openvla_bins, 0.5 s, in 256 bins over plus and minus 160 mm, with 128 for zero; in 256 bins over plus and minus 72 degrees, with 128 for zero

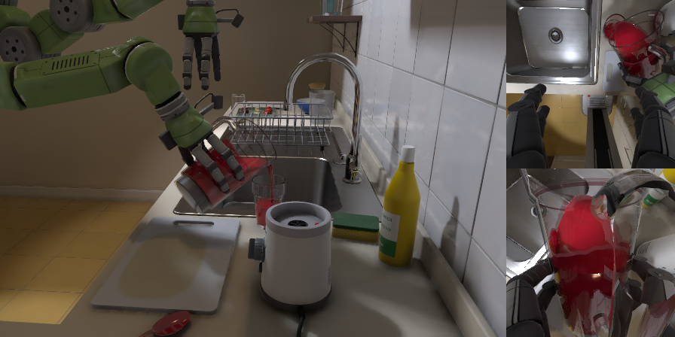R -68 14 806, 47 77 42, 50 15 -85, 89, tips 18 -52 147, 18 53 147, -18 52 147, -18 -50 148. L -109 -197 897, 0 95 33, -9 32 -94, 126, tips 18 74 147, 18 -74 147, -18 -74 147, -18 74 147. Camera 419, 0 -95 -33

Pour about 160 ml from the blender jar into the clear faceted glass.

128 128 128 128 128 128 151 128 128 128 128 128 128 128 128 128 128 128 128 128 128 128 128 128 128 255 128 128 128 128 128 128 128 128 128 128 128 128
